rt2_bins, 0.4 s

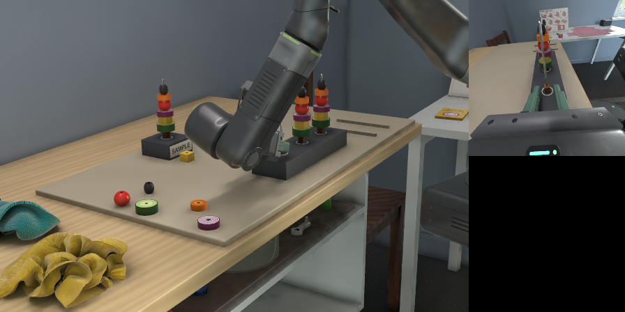R 428 246 70, 28 -88 -38, -95 -30 0, 28. Base. Camera -524 1080 461, 75 -58 -31, -62 -79 -3

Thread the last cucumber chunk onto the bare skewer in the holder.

0 122 180 140 149 135 152 130 128 128 128
